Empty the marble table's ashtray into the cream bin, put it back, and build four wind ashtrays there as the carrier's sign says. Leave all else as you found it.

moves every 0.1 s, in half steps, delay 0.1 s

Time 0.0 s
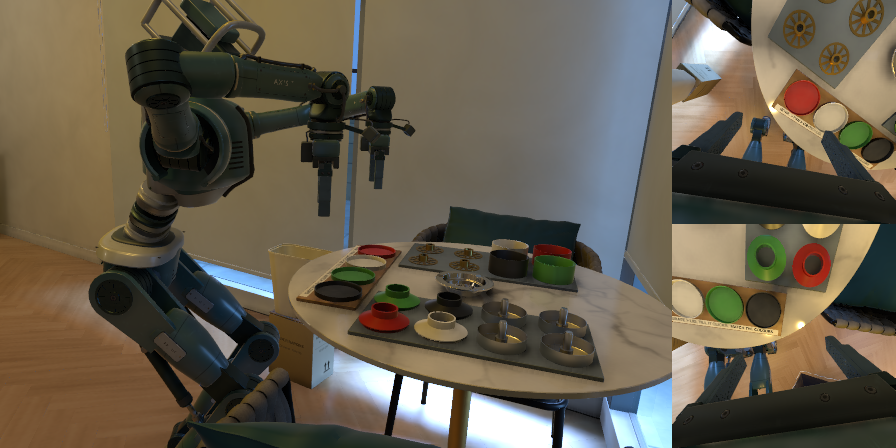C514 R493554494501600500504500400110e431498451 L525559594500600500505500400110e488515658

hold
B504500495
B515499483
B529496466
B541494451
B550493440
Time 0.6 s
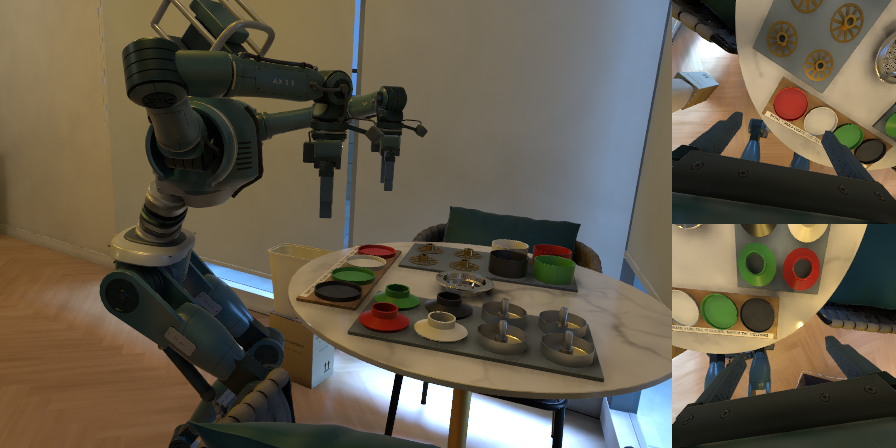C514 R495553487501600500497500400110e431498450 L534559585500600500498500400110e498515653

B555492434
B556492433
B552492436
B545494445
B535495458
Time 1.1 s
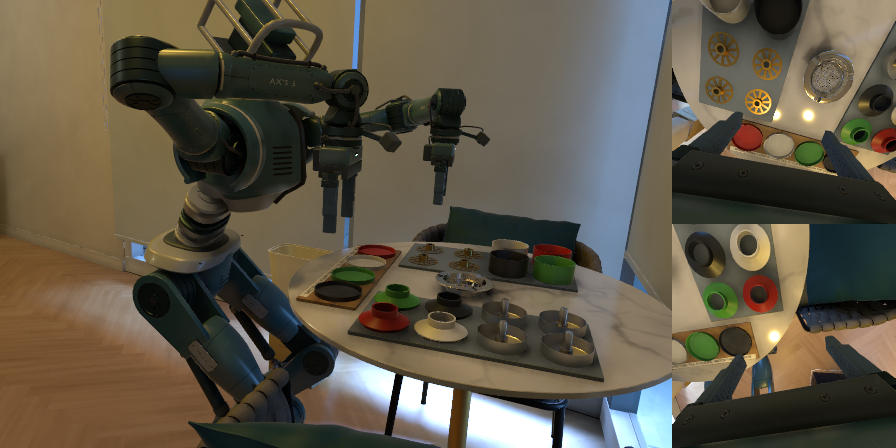C514 R500554463501600500473500404110e428498442 L562559549500600500474500404110e542515624

B522497473
hold
hold
hold
hold
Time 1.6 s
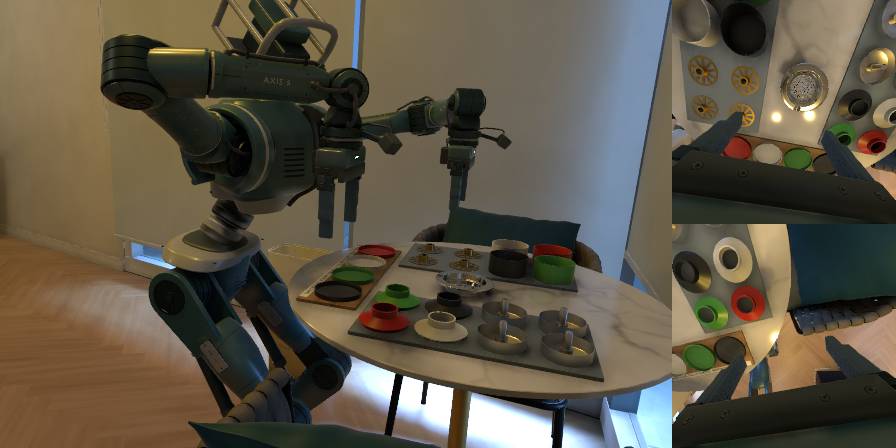C514 R500553457501600500466500406110e427498440 L567559538500600500467500405110e556515611

hold
hold
L498506508500478496500
L497512514503456490500
L497512517504448489500
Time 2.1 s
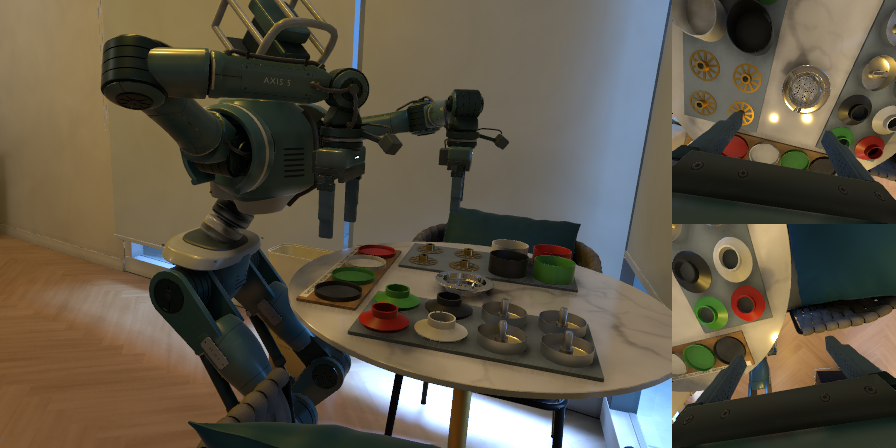C514 R500554457501600500467500406110e427498440 L566560539502600501478501402110e556515612

L497512514502446488500
L497512514502446488500
L498510515504446489500
L497510517504446489500
L496508516502448488500
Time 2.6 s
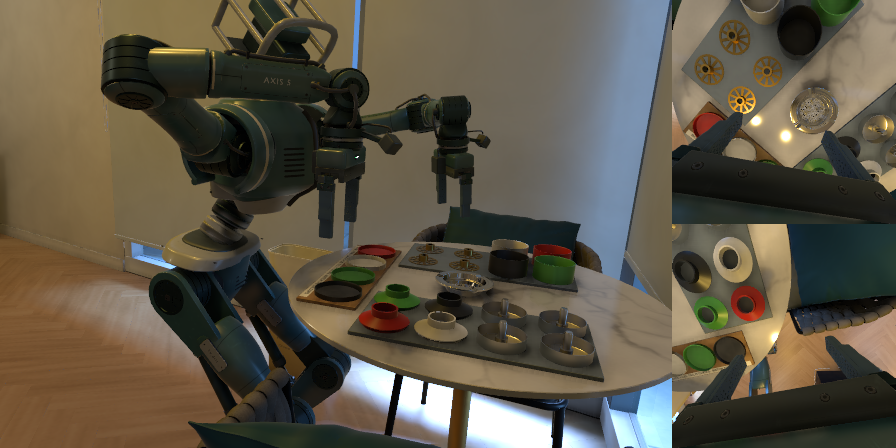C514 R500554457501600500466500406110e427498440 L566563544511599508529504404110e556513614

L496508516502448488500
L495508518504446489500
L492508518504446489500
L493506521503450490500
L495502513501470494500
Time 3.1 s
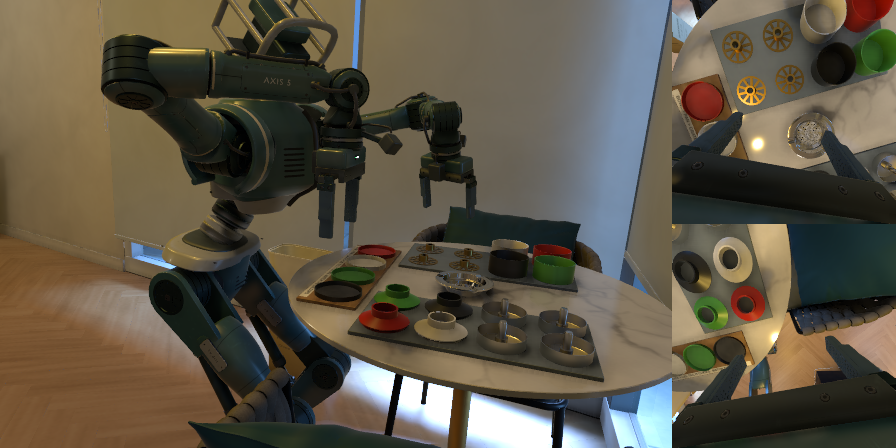C514 R500554457501600500466500406110e427498440 L564565548516597517568502427110e556512613

hold
L500500500
L500500500500500500500
hold
hold
R486506497494504494500 L495518485493494489484
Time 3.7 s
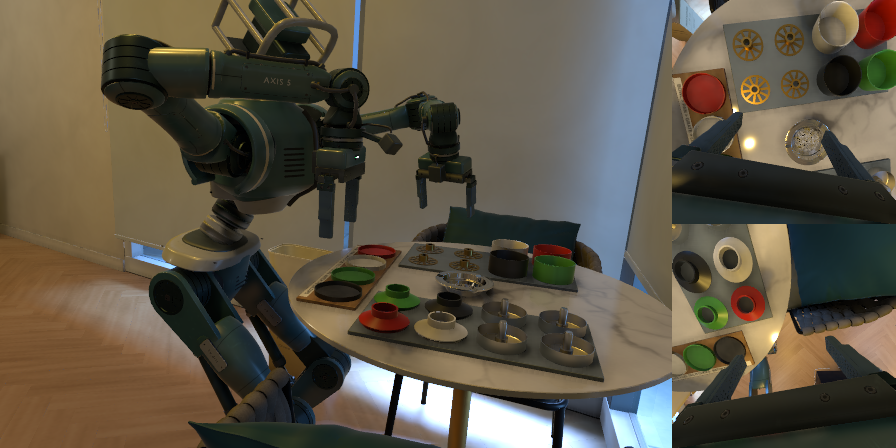C514 R500554457501600500466500406110e427498440 L564565550516597520577500437110e555511613

R471514495489506487500 L488534472487486479460
R472514496492506486500 L487534470486484476460e498498483
R485514498494504490500 L492526474487486479468e498498483
R489512496498502492500e481562489 L493524480486486480500
R488512498499502490500e482568492 L491524479486486480460
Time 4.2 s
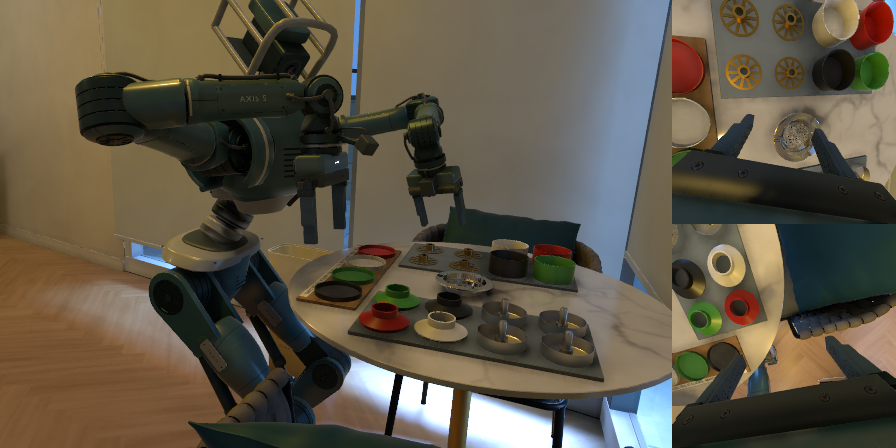C514 R495557456510599493462497407110e419510437 L561572543532594513582479447076e555512610

R491512500499500490500e476532502 L490530473484482475468
R493512501500500491500e467482518 L488538465479476465460
R495522501507500488500 L485542462474472457500
R496534502514500476500 L483542458473472455500
R511544509523498467500 L481542457472470456500
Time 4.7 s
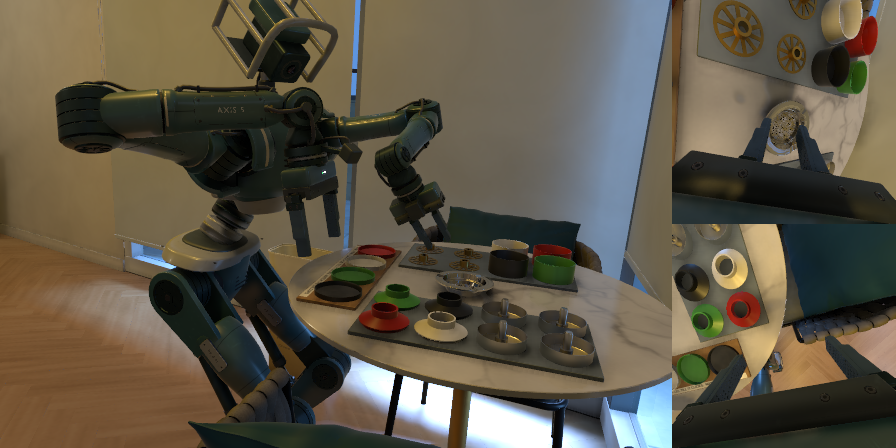C514 R493562456521598496463504407110e410514440 L558582535558581505579446472031e555515600

R534548517531494465500 L481542457472470456500
R565538528530492471500 L480542459474474460500
R592520536523492481500 L481536461479478468500
R601502541 L485522473486486480500
R589486537496502502500 L494508490495494493500
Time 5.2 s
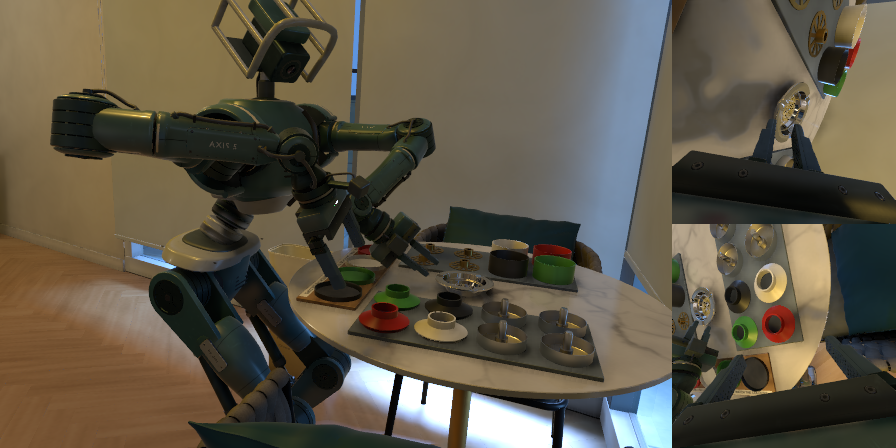C514 R509571463543588520473534410110e408517440 L553592523582557507557418503023e547526576

R578474533486506508500e646622461 L500502500
R575464529480510511500e671596482
R574460528473512515500e681556502 L500500500
R567460529471514515500e674520521
R557462525472514512500e641486527
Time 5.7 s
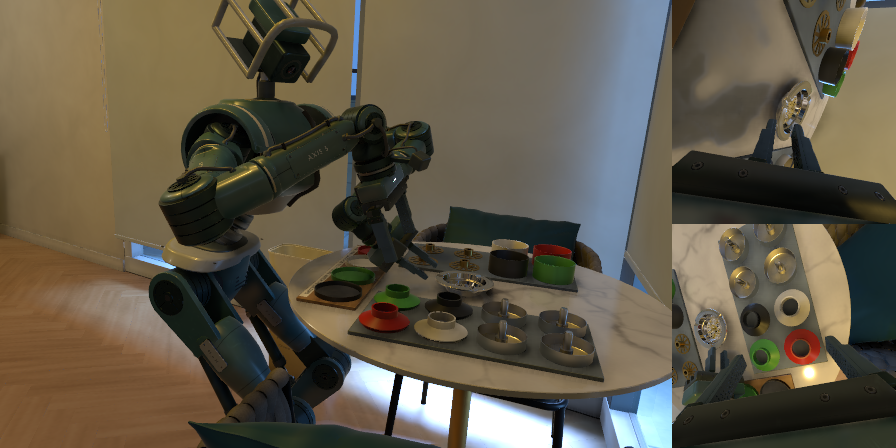C514 R530562471536593502462516409110e449544432 L553592523583556507556417505023e545528573

R545470521477512508500e597466523
R533480514483508502500e559466518
R515492506491504500500
hold
R500502500
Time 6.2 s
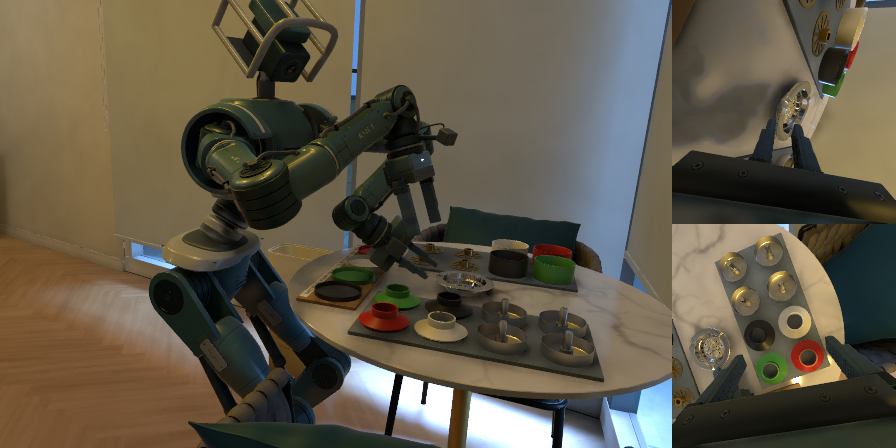C514 R539556475531594484454500411110e473538437 L553593523583556507556417505023e545528574

hold
L504504500
L516514500
L527522501
L533526503
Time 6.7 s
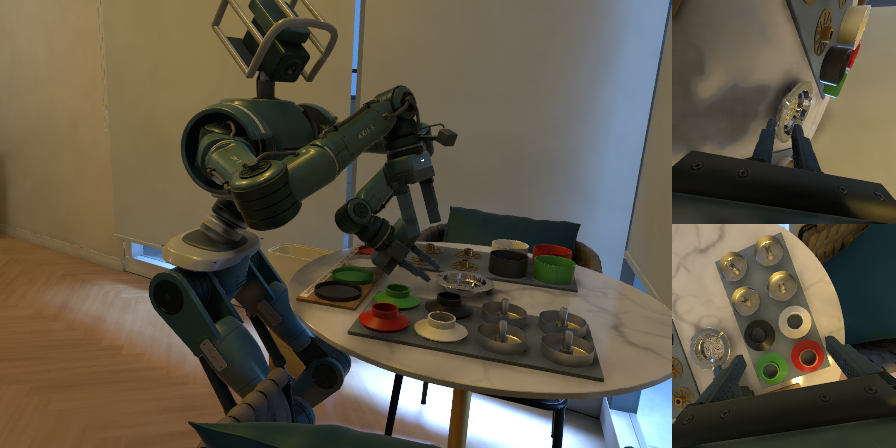C514 R539556476531594484454500411110e473538437 L555595523583556507556417505023e545528574

L533524503
L524516502
L515510502
hold
hold
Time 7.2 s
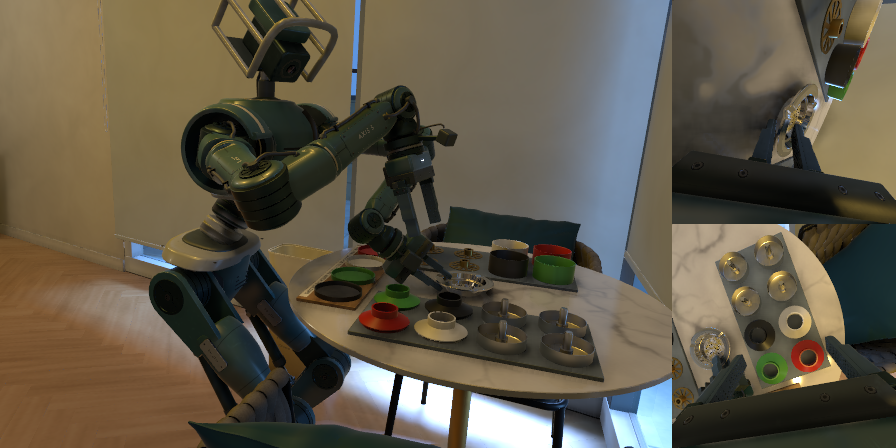C514 R539556476531594484454500411110e473538437 L561599524583556507556417504023e547530576

L500500500498500499477
hold
hold
hold
hold
R500500500 L497496501500500500500
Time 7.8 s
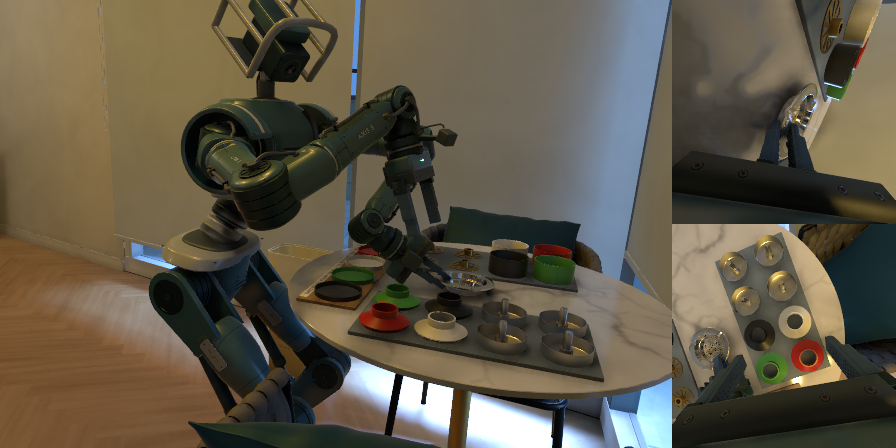C514 R539556476531594484454500411110e473538437 L562599524583555507555416505012e547530576

L496486500502500497500
L497470498502500488500
L500454500502500476500
L504434500503500467500
L503424502502500464500
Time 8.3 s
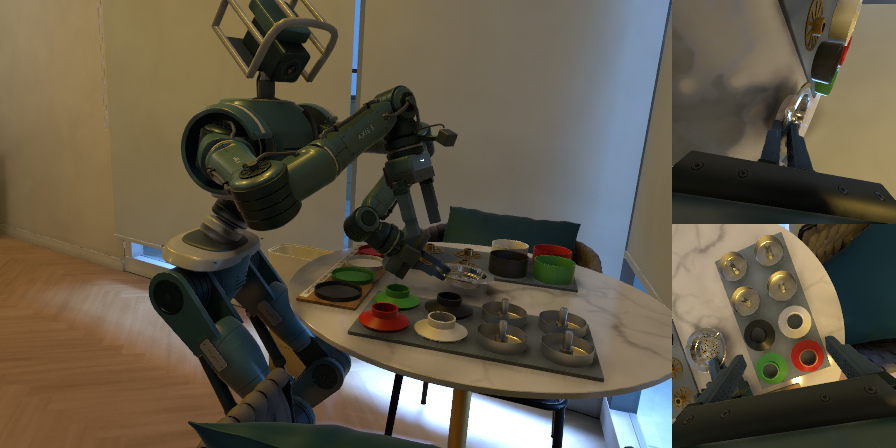C514 R539556476531594484454500411110e473538437 L561594523587549508548413504010e545527574

L513420514501500473500
L525424528502500485500e503432523
L538438547501492494500e505426532
L543456557501482498500e501436531
L532476541500484500500e500460521
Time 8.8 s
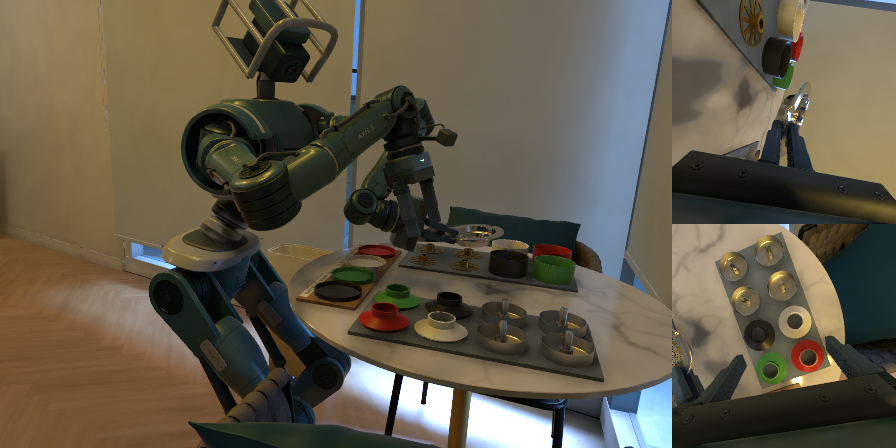C514 R539556476531594484454500411110e473538437 L565574528596528508527404503010e544513576

L513490517e499484506
hold
hold
hold
hold
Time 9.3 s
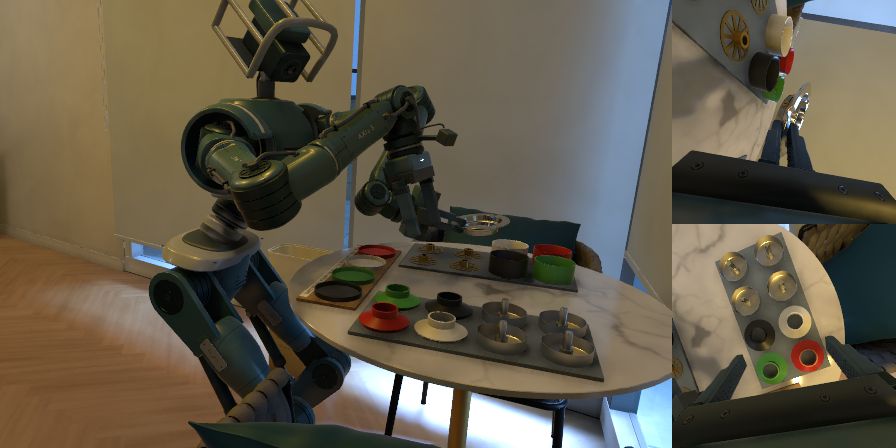C514 R539556476531594484454500411110e473538437 L571570535595528517527404505010e544508578

B499500502
B498502507
B495506516
B493509527
B490512537
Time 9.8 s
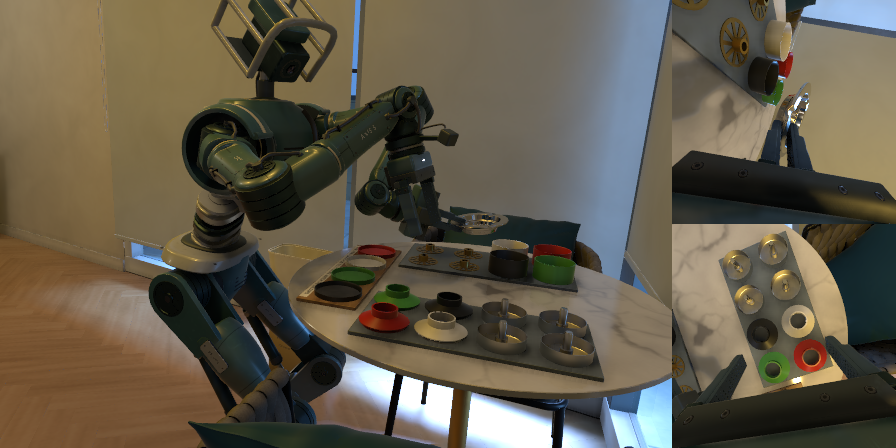C514 R540556477531594485455500411110e475538439 L571570537594528518527404505010e543508582

B488515545
B485518553
B483520560
B482521566
B480523571
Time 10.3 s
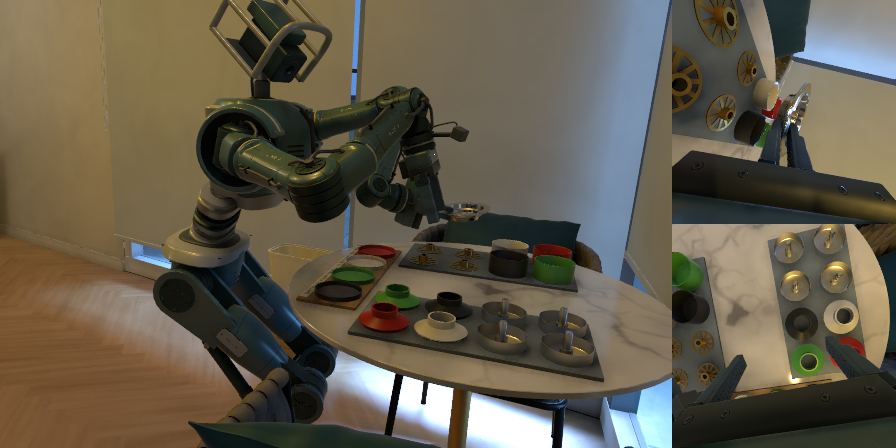C514 R550556507533594491473500404110e493538456 L569570571589528535526404510010e535508608

B479524575
B478525578
B478526580
B477526581
B477525580
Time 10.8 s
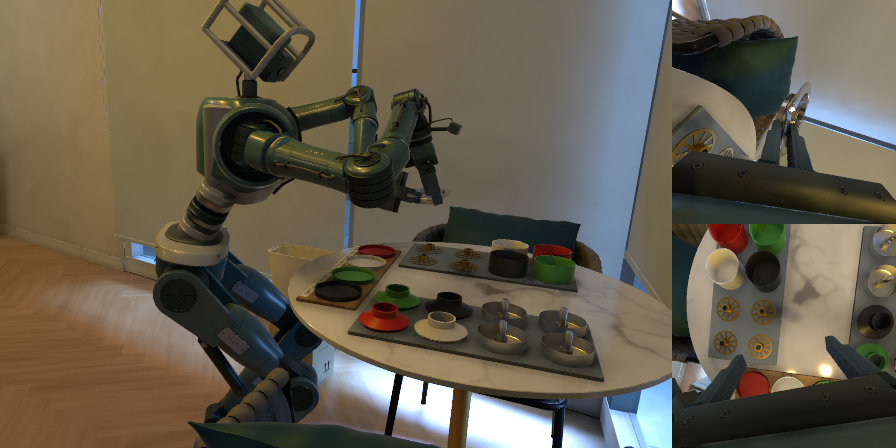C514 R555556553534594500501500400110e515538489 L556570621576528559522404517010e512508647

B478525578
B479524574
B481523570
B482520564
B484518558
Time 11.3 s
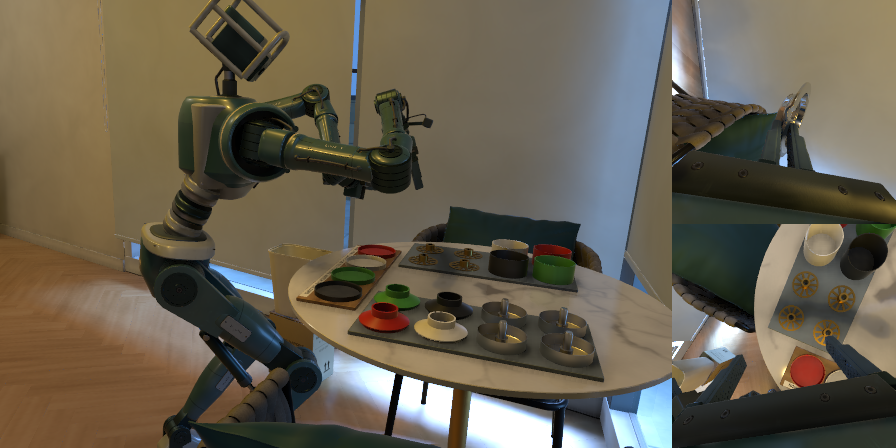C514 R547556600533594510530500405110e527538527 L528570665556528578516404523010e478508677

B486516550
B489514542
B491511533
L501500498 B494508524
B497505514
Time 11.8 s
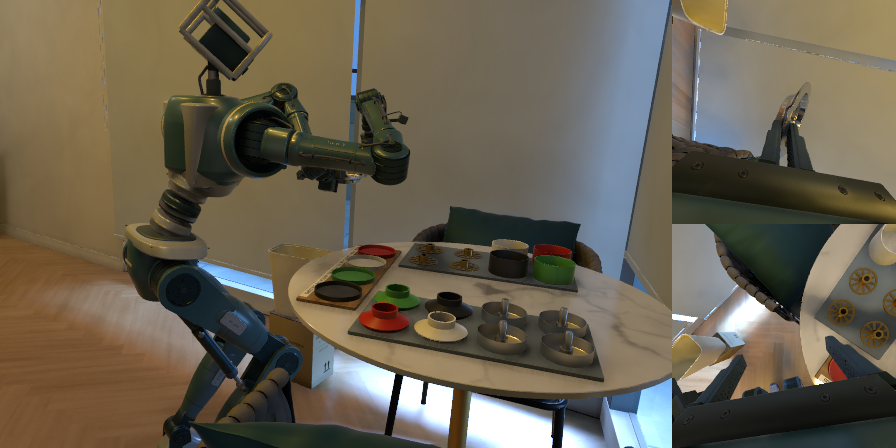C514 R535556627531594516546500411110e529538551 L504570687541528587511404525010e454508690

hold
hold
hold
hold
hold
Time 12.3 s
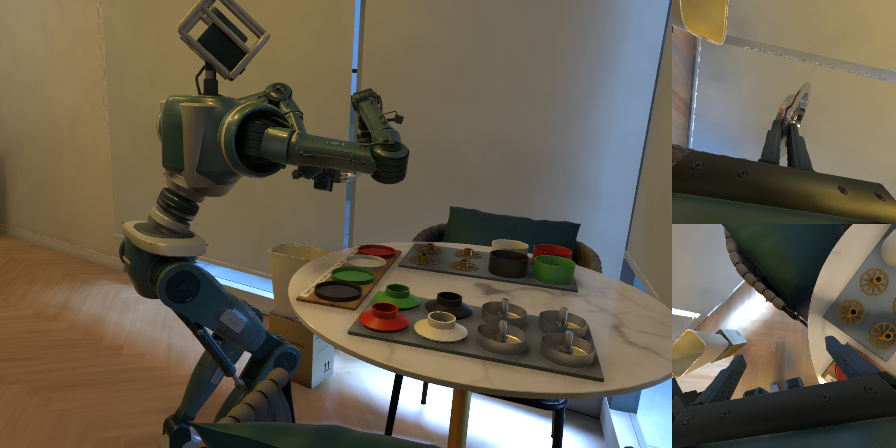C514 R533556631530594517549500413110e529538554 L501570690539528588511404525010e451508692

L486500520500498500500
L472502546500494500500
L457510572500490500500
L445518588500486500500
L440530597500484500500
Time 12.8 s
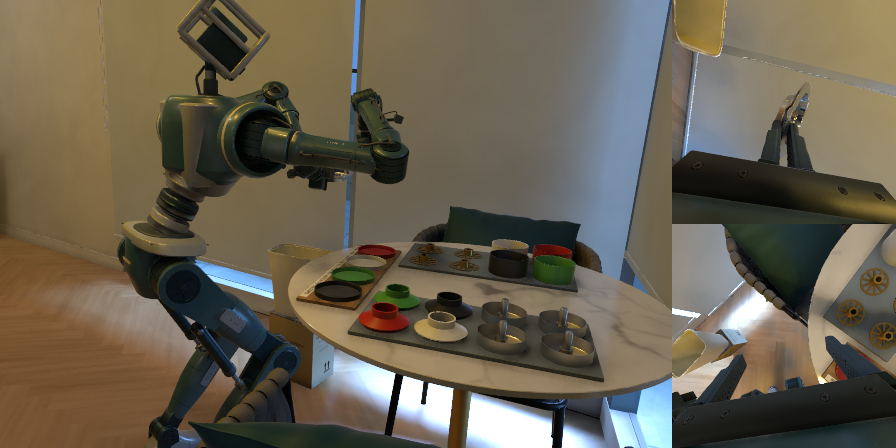C514 R533556631530594517549500413110e528538554 L494571701534528590510404526010e447507698

L439542599501484498500
L439558594502484501500
L443568587502484501500
L450580580500484500500
L453590574498484499500
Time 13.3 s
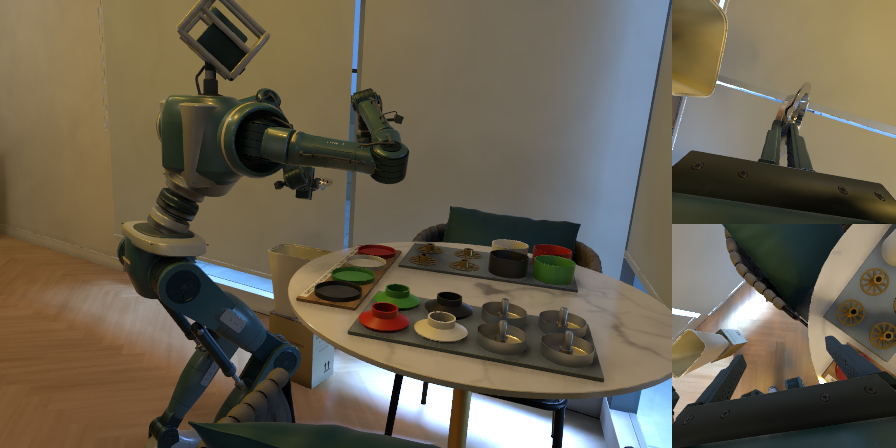C514 R533556631530594517549500413110e528538554 L478586727520527594506404527010e438513713

L458596566500486500500
L462600559500486500500
Re500498500 L468600548500488500500e488584514
L473594540500490500500e485582510
L479578529500492500500e489566503
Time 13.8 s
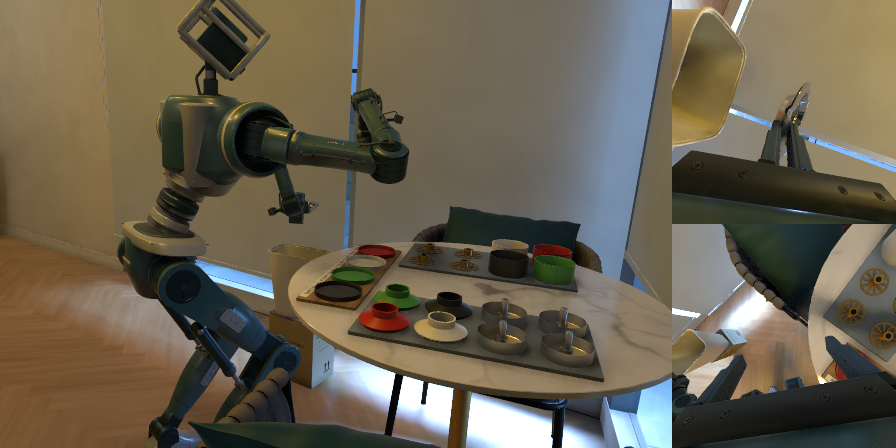C514 R533556631530594517549500413110e528538554 L467613743508527596502404527010e434533719

L486558520500494500500e491550500
L492530509e497526498
L499510502
L501500498
hold
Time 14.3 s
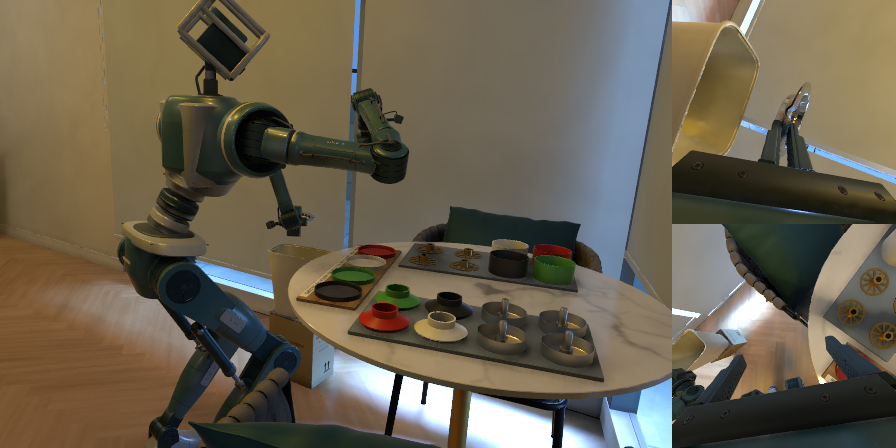C514 R533556631530594517549500413110e528538554 L464623747504527596501404527010e433544719

hold
hold
hold
L502498501
hold
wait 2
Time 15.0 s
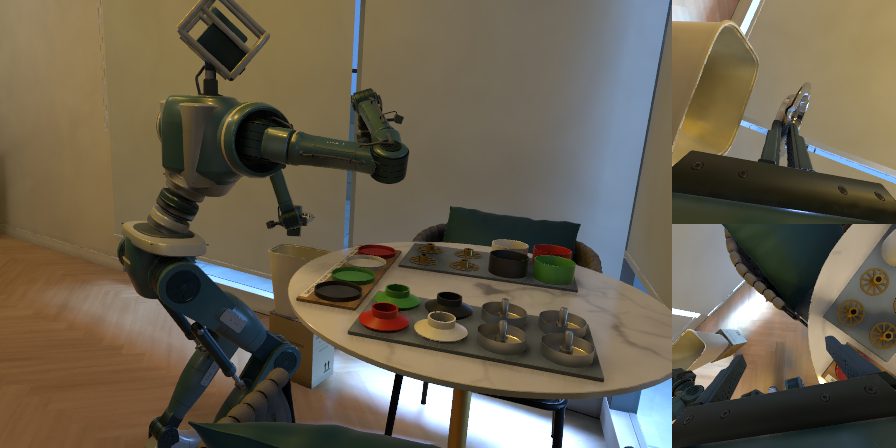C514 R533556631530594517549500413110e528538554 L465623747504527596501404527010e433544719

L498512503500504512500e498510499
L497526510501508526500e497520498
L495532513502510540500e495530497
L495530513504514550500e491526500
L492528509504518558500e495524497
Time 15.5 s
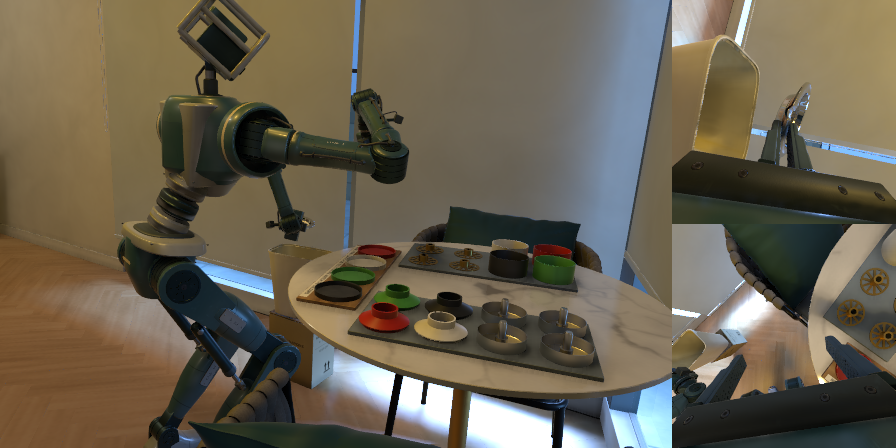C514 R533556631530594517549500413110e528538554 L464628749504528596525407526010e432547718

L491526504503518564500e495522497
L493524501503520568500e495520497
L493522501504520569500e495516497
L494510503504520569500e496510500
L495498501503520571500e495498504
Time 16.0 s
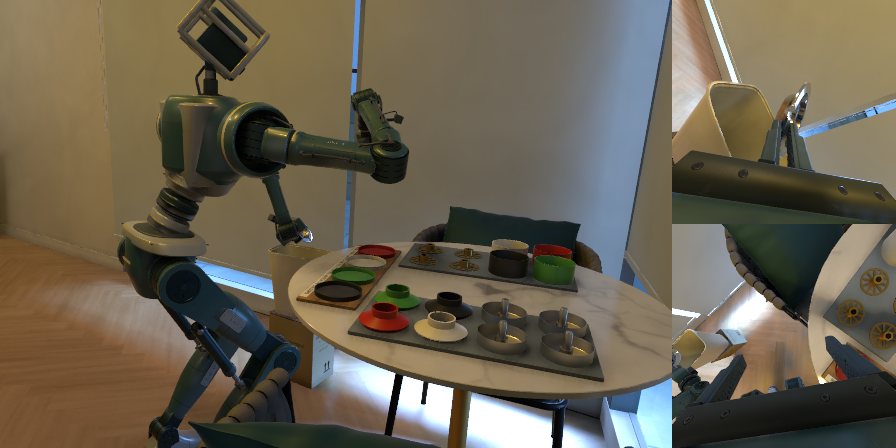C514 R533556631530594517549500413110e528538554 L462635750504527596578439514010e431553718

L495490504505520572500e497492505
L496490502505522572500e497492505
L496490502503520571500e496490507
L501490503504520569500e497492505
L503490502504520569500e502496501
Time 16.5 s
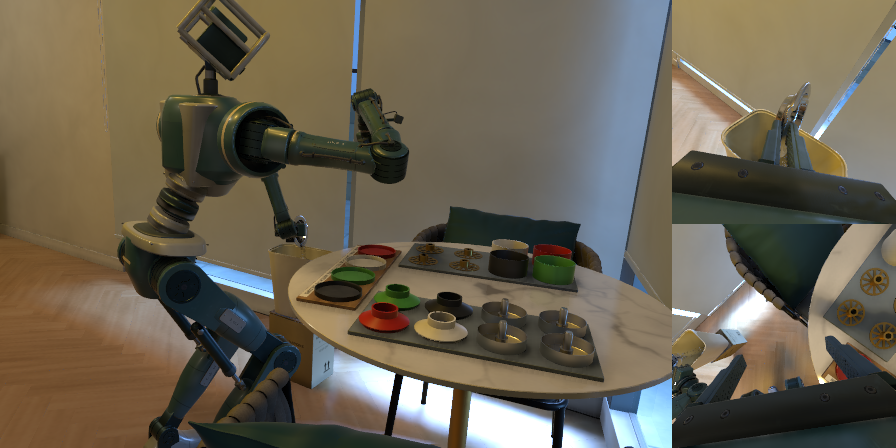C514 R533556631530594517549500413110e528538554 L461633751504528596600501496010e429552719

L503490502505520567500e502492501
L503492502504518562500e502494501
L503494502503516555500e498492503
L502494501502512540500
L502494501502506524500e499494502
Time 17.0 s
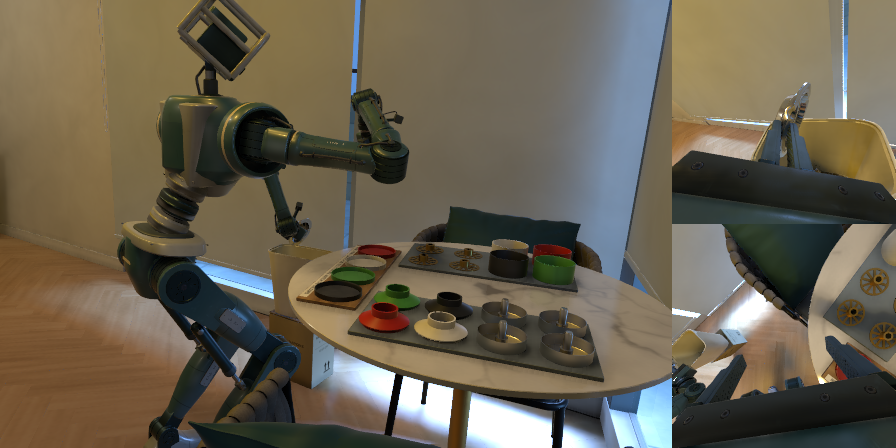C514 R533556631530594517549500413110e528538554 L462631751505528596582554480010e430550720

L503480495500502500500
L504462489499496477500
L509438480499494461500
L513420473497494452500
L517410466494492446500
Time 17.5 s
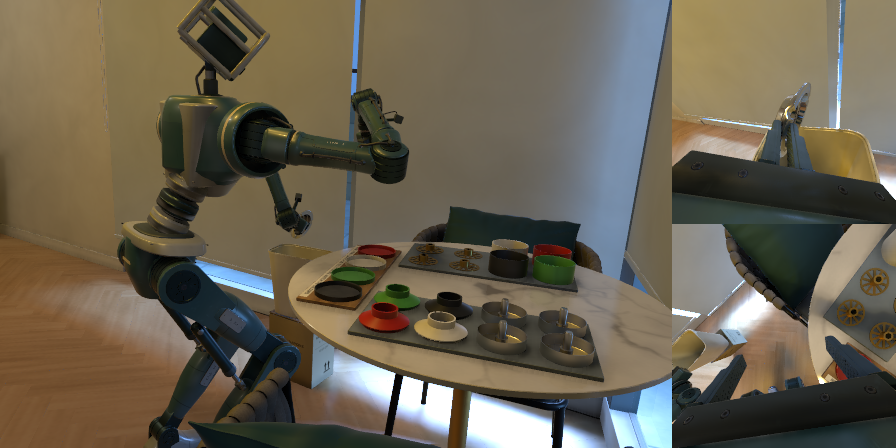C514 R533556631530594517549500413110e528538554 L463620748508527596589542481010e428545722

L520408461494492441500
L525410457493492436500
L527414453490490432500
L532416447489488430500e508462498
L535422442488490429500e533442478
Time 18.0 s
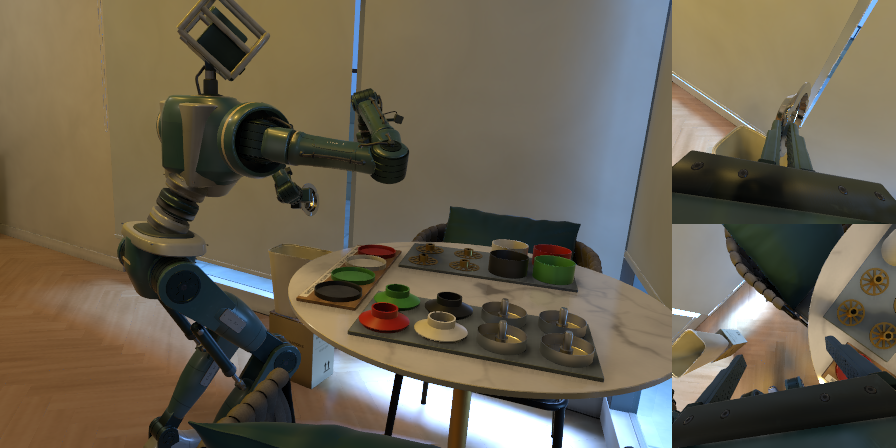C514 R533556631530594517549500413110e528538554 L470596736516528595598484488010e423534727

L541426436486490428500e545434466
L546432432483490428500e547438458
L551438426482490430500e553440447
L553448420481492432500e554450441
L557456415481494436500e551454435
